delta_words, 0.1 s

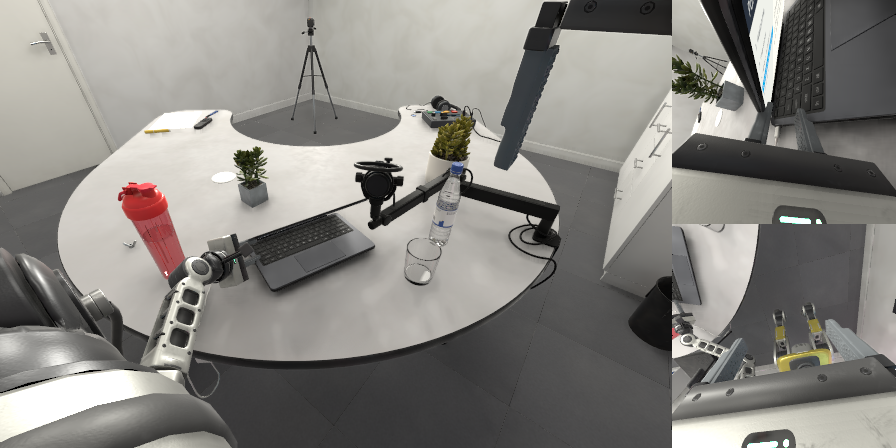R 169 88 163, 0 100 0, 77 0 -64, 110. L -214 525 575, 31 44 84, 25 82 -52, 31. Camera 572, 0 61 79, 100 0 0

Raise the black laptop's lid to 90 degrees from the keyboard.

R down 1 away 3 tipaway 0 L down 10 away 8 tipnear 4 ccw 1 tipright 2 open 40
